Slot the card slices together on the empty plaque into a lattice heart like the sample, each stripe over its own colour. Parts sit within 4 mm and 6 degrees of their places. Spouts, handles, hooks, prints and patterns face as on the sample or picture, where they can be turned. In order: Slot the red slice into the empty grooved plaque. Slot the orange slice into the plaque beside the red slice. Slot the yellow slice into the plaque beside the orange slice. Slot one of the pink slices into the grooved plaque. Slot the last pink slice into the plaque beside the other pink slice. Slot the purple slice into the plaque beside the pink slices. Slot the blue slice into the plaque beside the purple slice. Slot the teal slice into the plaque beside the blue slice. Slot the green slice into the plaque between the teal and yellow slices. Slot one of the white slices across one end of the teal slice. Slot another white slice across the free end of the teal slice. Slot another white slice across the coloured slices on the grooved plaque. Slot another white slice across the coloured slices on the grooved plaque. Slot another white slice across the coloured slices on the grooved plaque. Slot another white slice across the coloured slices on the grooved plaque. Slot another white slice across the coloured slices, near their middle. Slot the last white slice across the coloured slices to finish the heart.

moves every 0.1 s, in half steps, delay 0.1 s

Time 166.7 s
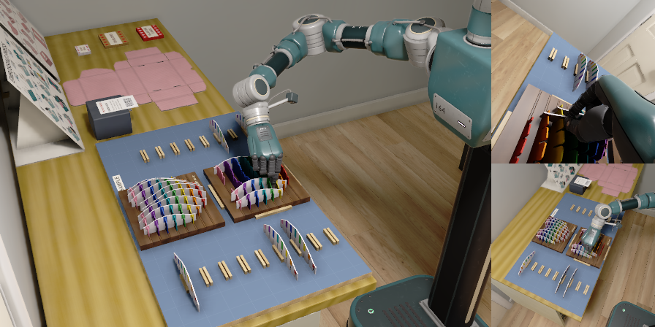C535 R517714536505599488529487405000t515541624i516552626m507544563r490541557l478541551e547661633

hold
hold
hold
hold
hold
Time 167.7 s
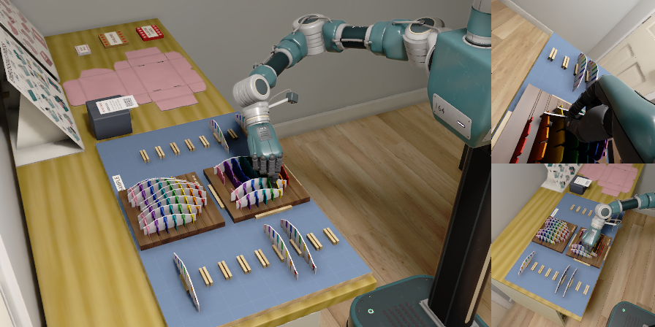C535 R518714536505599488529487405000t515541623i517552625m507545563r490543556l478541551e547661633

R508506501
R504506499
R500506497
R499504496
hold
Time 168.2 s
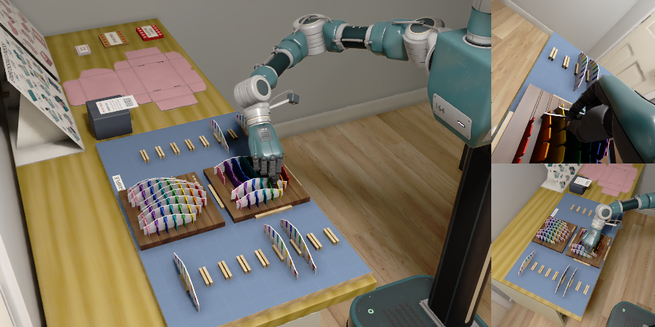C535 R518715536505599488528487405000t515541623i516552625m507545563r490543556l478541551e547661633

hold
hold
hold
hold
R503506497
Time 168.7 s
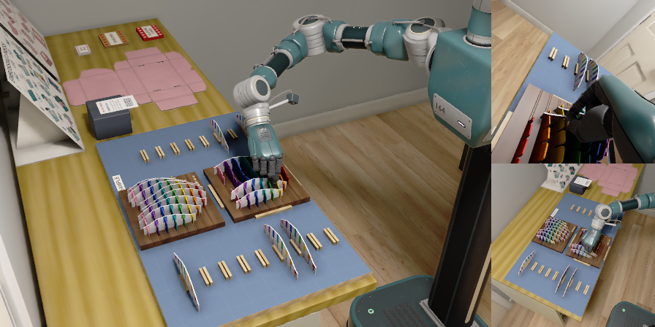C535 R518715536505599488528487405000t515541623i517552625m507545563r490543556l478541551e547662633

Rt504523490i505475488
R503508497t504525489i505474487
R503510497i506474486
R501512502t505525488
R500512503
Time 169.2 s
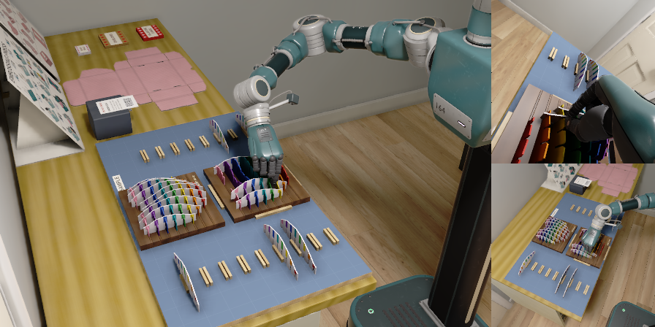C535 R518715535505599488528487405000t515542623i517552625m507545563r490543556l478541551e547662633

R498512504
hold
R500512500
Rt505523490i506473486l500501500
hold
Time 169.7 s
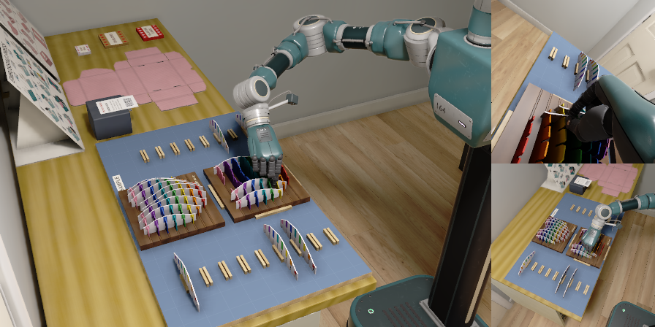C535 R518715536505599487529487405000t516543623i516553625m507545563r490543556l478541551e547662633

hold
hold
hold
R506510501
R510508502
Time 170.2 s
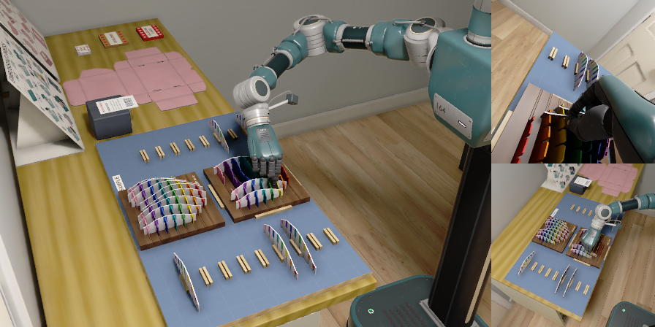C535 R518715536505599487528487405000t516542623i516553625m507545563r490543556l478542551e547662633

R510510502
R510512502
R510514502
hold
R503514500
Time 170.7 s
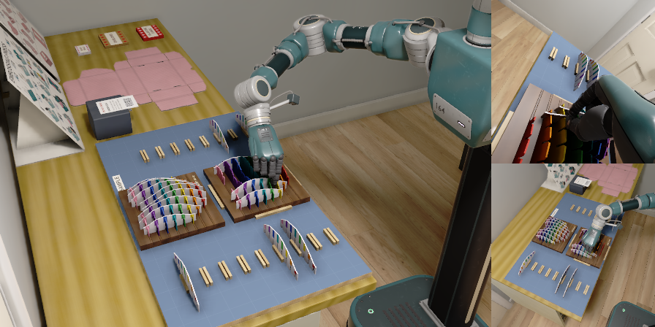C535 R518715536504599487528487405000t515543623i516553625m507545563r490543556l478542551e548662633

R499514498
R497514497
R495514497
hold
hold
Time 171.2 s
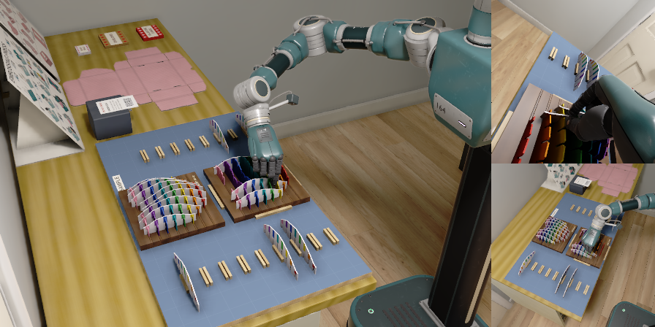C535 R518715536505599487528487405000t516542623i516552625m507545563r490543556l478542551e547662632

R500514500
R503514500
hold
hold
R503506500t504521491i505475488
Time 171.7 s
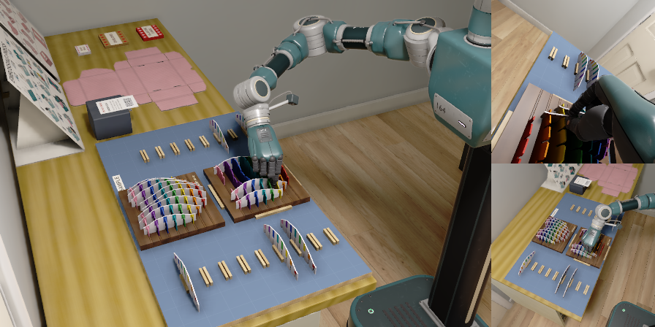C535 R518715536505599487528487405000t516542624i516552625m507545563r490543556l478542551e547662633

R504500499t504516493i504479491
R504500499t504513495i504482493
Rt504511496i503485494
Rt503510496i502487494
Rt503509497i502488495
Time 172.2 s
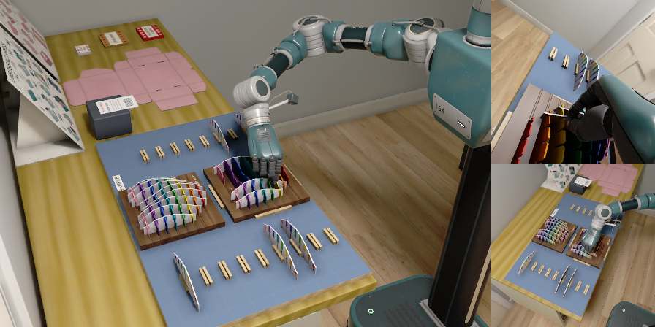C535 R518715535505599488528487405000t515541624i516552626m507545563r490543556l478542551e547662633

Rt503509497i502489496
R502500499t503508497i502490496
Rt502505499i501494498
Rt500501500i499499500
R503498500t500499500i500501500
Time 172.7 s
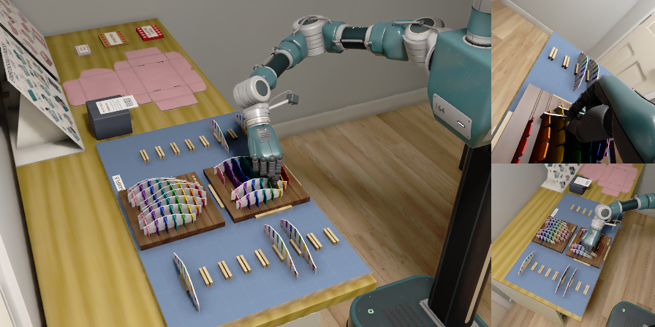C535 R518715535505599488528487405000t516540624i517553626m507545563r490543556l478542551e547662633

Rt500499500
Rt500498500i500501499
R503498497t500497500i499502500
Rt500497499i499503499
Rt500498500
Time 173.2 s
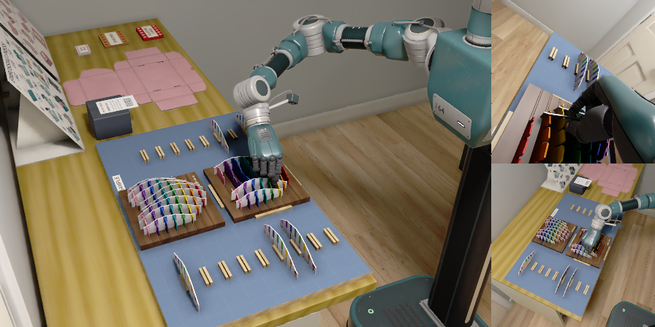C535 R518715536505599488528487405000t515538624i516555625m507545563r490543556l478542551e547662633

R502498499
hold
hold
Ri500501501m500500503r500499504l501498502
R503492497t500499500m500499504l500499503
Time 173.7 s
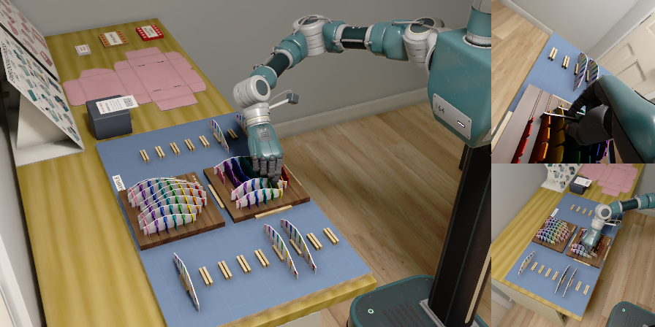C535 R518715536505599488528487405000t515536624i516557625m507545563r490543556l478542551e547662633

R503480497m500499508r500498507l501498505
R503464500l500499503
R503446500r500500503
R497444497m499500502r500500502l500500502
R485466491i500501500m499500502r500500502e488486489
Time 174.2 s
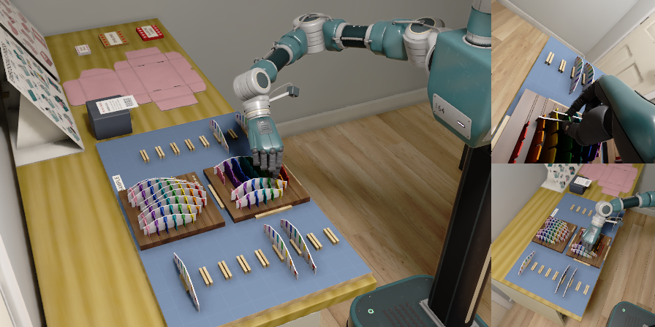C535 R518708536505599488528487405001t515535624i516558626m507543571r490541563l478540556e547660633

R467492485m500500502
R451508478m500500502r500500502l500500502
R450510476r500499501
R470504485
Rl501499501
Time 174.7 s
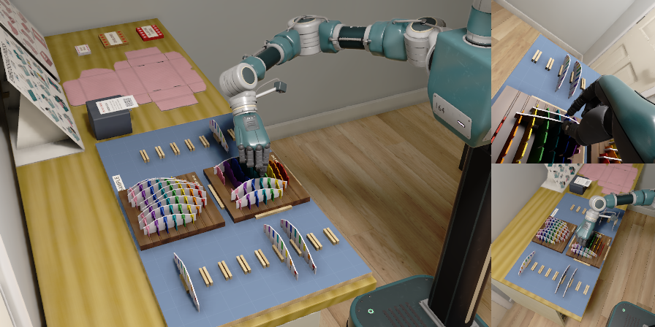C535 R508705532505599488528487405001t515535624i516559626m506543574r490541566l478540559e542660627

R503498500
hold
R503504497
R504512499
R506518501500500503500
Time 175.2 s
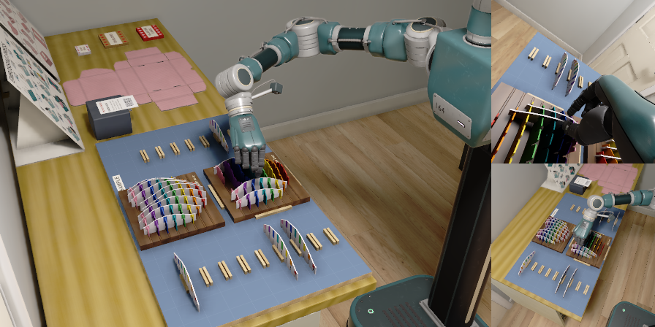C535 R507705531505599488528487405001t515535624i516559626m506543574r490540566l479539560e542660626

R506520501
R504518499t500503500i500495500
R504516499t500504500i500494500
R502510499i500494499
R502504499t500504500i501495499
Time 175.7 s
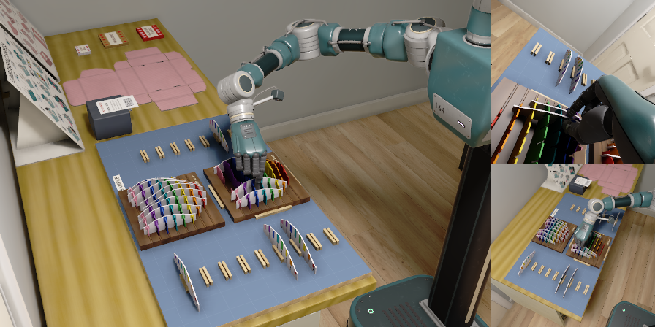C535 R508710531504599488529487405000t515537624i516556626m506543574r490540566l479539560e542662626

Rt500504500i500499500
Rt500501500i500498500
Rt501506498i502492497m500500499r500501499l500500499
Rt501512495i503484493m500500497r500500497l500500497
Rt502515493i503482492l501500497
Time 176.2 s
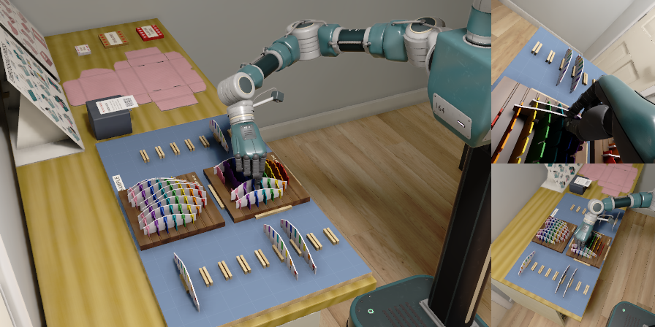C535 R508711531504599488529487405000t515540624i516554626m506543574r490540566l479539560e542662626

Ri502484493m500500497r500500497
Rt502515494i502484493m500500497r500500497l501501497
Rm500500497r500500497
Rm500500497r500500497l500500498
Rm500500497r500500497l500500498
